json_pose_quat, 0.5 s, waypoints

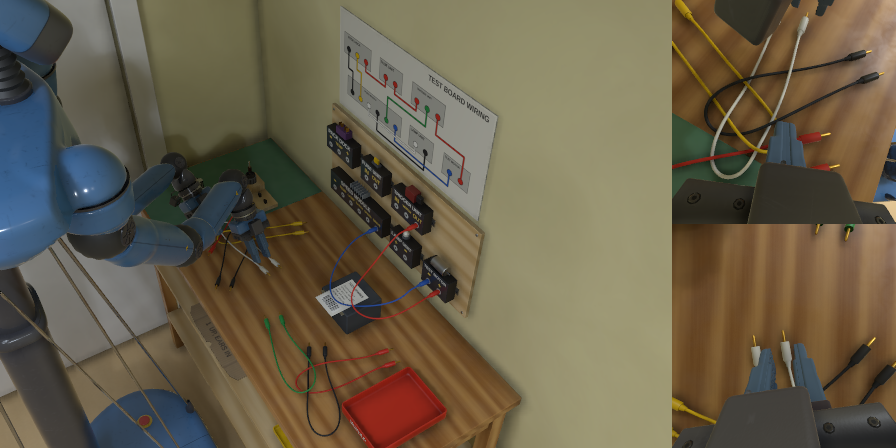R 503 68 59, 8 -42 -90, -98 -19 0, 22. L 448 236 45, 22 -60 -77, -94 -35 0, 0. Base. Camera -53 -1192 1437, 39 62 -68, 85 -53 0
{"right": {"position": [0.503, 0.068, 0.059], "rotation": [0.139, 0.752, -0.622, 0.169], "gripper": 0.022}, "left": {"position": [0.448, 0.236, 0.045], "rotation": [0.196, 0.771, -0.537, 0.281], "gripper": 0.000}, "base": [0.000, 0.000, 0.000]}

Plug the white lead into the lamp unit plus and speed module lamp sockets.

{"right": {"position": [0.503, 0.068, 0.043], "rotation": [0.140, 0.749, -0.625, 0.168]}, "left": {"position": [0.448, 0.236, 0.033]}}
